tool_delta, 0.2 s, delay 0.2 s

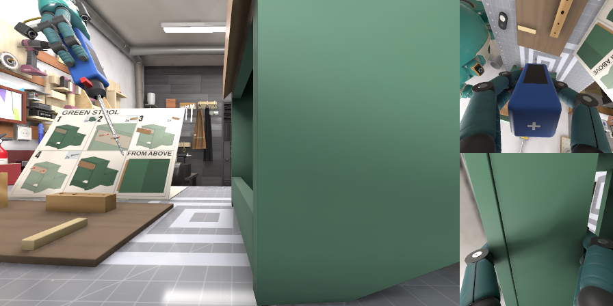R 160 -153 304, -100 0 7, 0 100 0, 94, tips 0 -58 149, 12 48 146, -12 58 149. L -262 -158 349, 48 86 -16, -3 20 98, 35, tips 0 24 145, 12 -28 147, -12 -28 146. Base. Head 25 0. Camera 1080, 0 0 100, 100 0 0

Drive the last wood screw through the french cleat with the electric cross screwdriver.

R500499495501501500485t500535501i500475500m500476504 L494493513510470488485t500466483i500533487m500532487 E500500
